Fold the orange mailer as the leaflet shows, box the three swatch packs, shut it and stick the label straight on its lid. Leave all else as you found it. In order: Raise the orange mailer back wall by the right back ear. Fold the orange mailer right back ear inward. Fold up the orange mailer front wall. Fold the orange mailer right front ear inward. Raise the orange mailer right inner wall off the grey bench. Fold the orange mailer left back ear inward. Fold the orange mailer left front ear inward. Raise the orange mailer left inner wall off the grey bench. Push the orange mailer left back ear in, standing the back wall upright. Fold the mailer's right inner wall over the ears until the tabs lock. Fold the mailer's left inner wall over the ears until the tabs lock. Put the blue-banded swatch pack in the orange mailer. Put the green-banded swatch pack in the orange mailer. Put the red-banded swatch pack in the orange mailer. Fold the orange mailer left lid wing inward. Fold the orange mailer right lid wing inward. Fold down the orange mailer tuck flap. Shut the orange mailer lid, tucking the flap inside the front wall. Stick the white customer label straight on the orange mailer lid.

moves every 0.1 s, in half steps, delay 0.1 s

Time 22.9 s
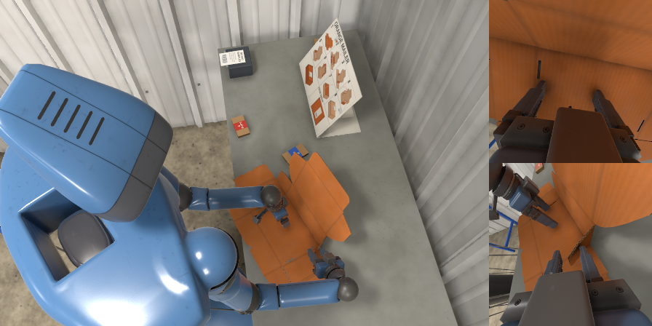C562 R529888364470564571595525518037e468844315 L501905405515599508546500411093e413842401

R478500538481490482500
R485504541482490484500
R492510545483492486500
R500514546485494487500
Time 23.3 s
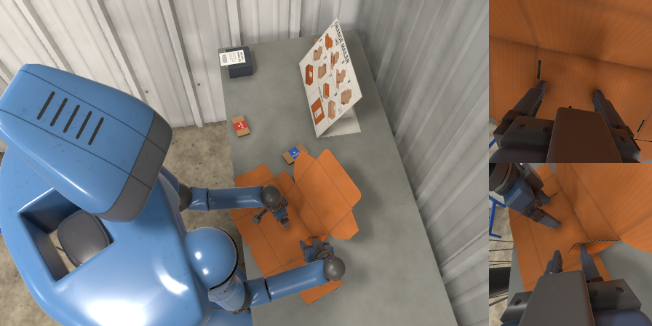C562 R524887371475576560597516521036e461844316 L501905405515599508546500411093e413842401

R509514544488494488500
R513514536492496492500
R513512525496498495500
R508506514497498499500
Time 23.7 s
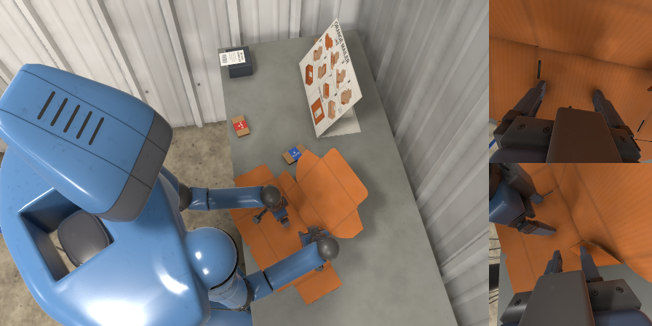C562 R524891381480585550597509524036e464844318 L501905405515599508546500411093e413842401

hold
hold
hold
R501492482499500498500 L495508498
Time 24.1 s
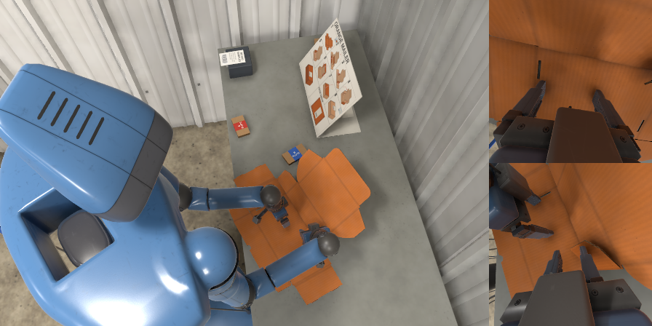C562 R525891383480585548596508525036e465844319 L501905405515599508546500411093e413842401

R499480463496498495500 L496494500
R497470449493496494500 L499472498
R499466439490496493500 L502454499
R520468430485494487500 L502460499
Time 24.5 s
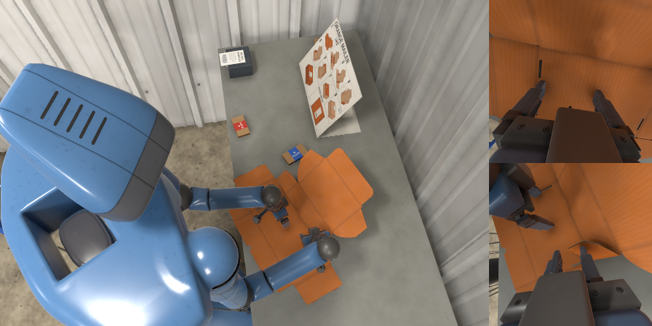C562 R525887376482587546596506526036e462844317 L501902405513599509546502411094e413842401

R536472427480490478490 L500474500
R528476444475488472500 L500488500
R505482463472488466478
R484488479470488463500
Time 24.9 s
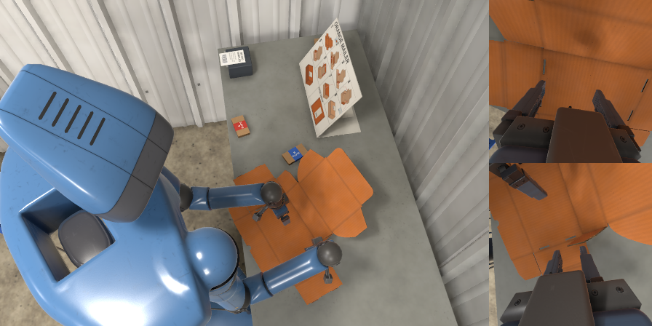C562 R530881362493594532595496532033e461844316 L501896405513599509546502411094e413842401

R470494491471488465490
R451510513475490478500
R434530533480494494500
R429542547485498506500
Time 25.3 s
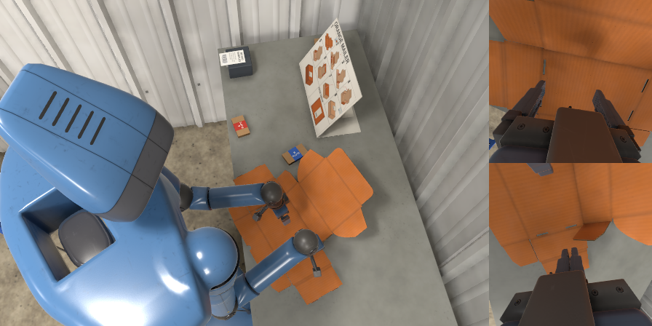C562 R525879359514598514589482541006e451844311 L501896405513599509546502411094e413842401

R430546550489500516494 L503500501
R433546551492500517500
R438542547494500516500
R454530535495502513500
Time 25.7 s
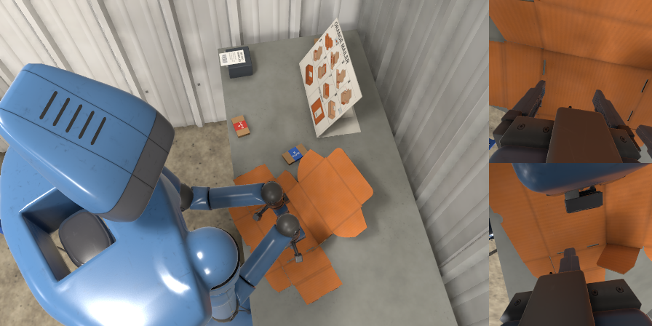C562 R508890371507600502589493545000e452844310 L501896405513599509546502411094e413842401

R470518522498502510500
R485508511
hold
hold
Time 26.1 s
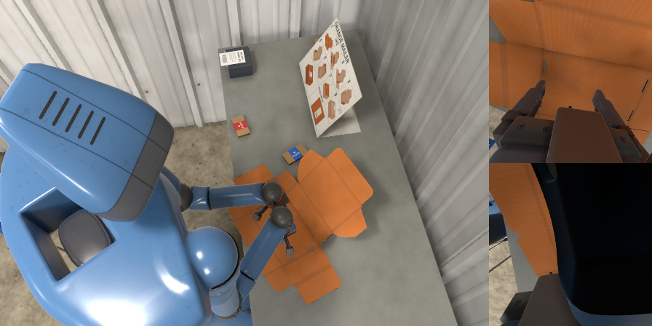C562 R501894376501600500590499544000e454845312 L501896405513599509546502411094e413842401

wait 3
R498500501
hold
R498498501
hold
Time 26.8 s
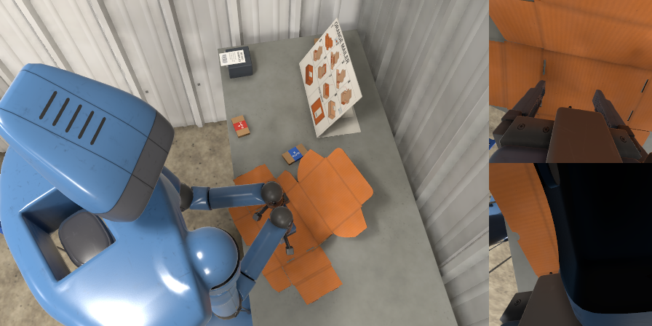C562 R500894376500600500590500544000e454845311 L501896405513599509546502411094e413842401

hold
B499501500
B494504495
B484510487
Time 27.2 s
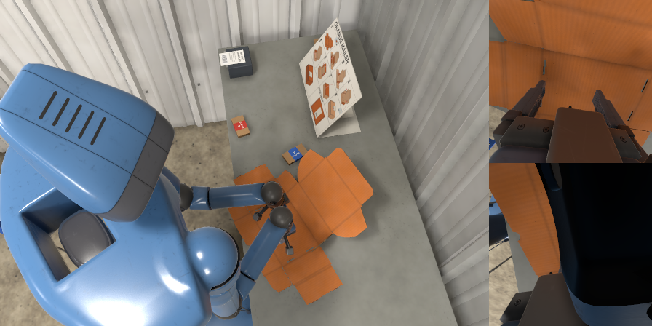C562 R500894376500600500590500544000e454845312 L501896405513599509546502411094e413842401

B472518479
R492496497 B464524474
B459526470
B459526469
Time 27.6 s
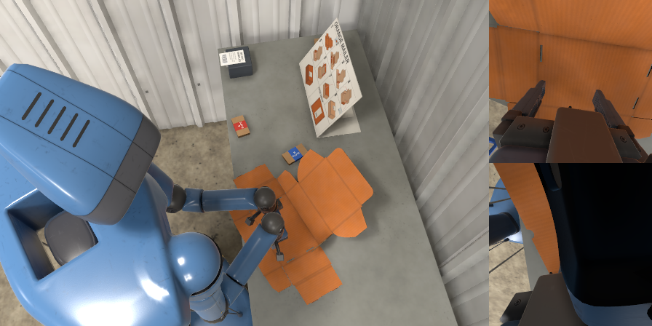C562 R493895371500600500592500540000e439845308 L495896400513599509542502409094e404842400

B462525471
B470521476
B479514483
B491506492
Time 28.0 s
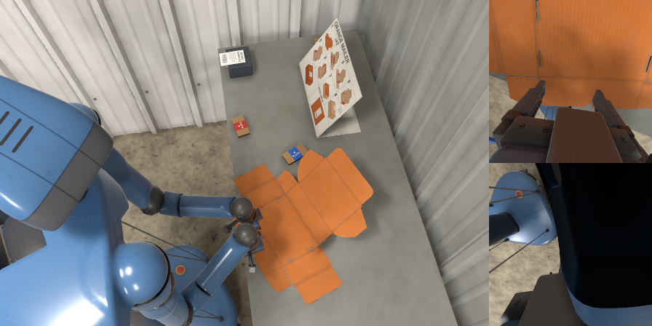C562 R470894362501600500595499531000e415845305 L475895391515599507533502406094e388842399

hold
hold
hold
hold
